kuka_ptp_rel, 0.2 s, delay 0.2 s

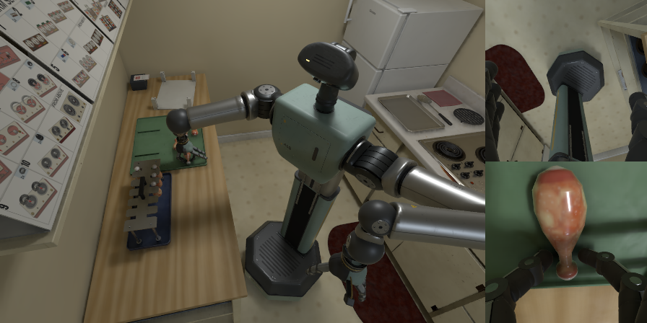R joints 87 23 124 93 57 -2 2, 278 -610 25, -4 2 -100, -88 47 4, 25, tips 0 -23 146, 23 98 133, 0 20 147, -23 102 129. L joints 156 67 -140 138 -84 24 -90, 355 340 331, 0 0 -100, 48 -88 -1, 126, tips 0 76 145, 23 -74 147, 0 -74 147, -23 -74 147. Torso joints 869. Base. Camera 727 330 1106, -46 -49 -74, -74 67 1

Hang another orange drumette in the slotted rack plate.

R: GRIP(8.7)
R: SET_thumb({thumb_x 0.0, thumb_y 2.7, thumb_z -0.9})
R: SET_middle({middle_x 0.0, middle_y -2.7, middle_z 0.1})
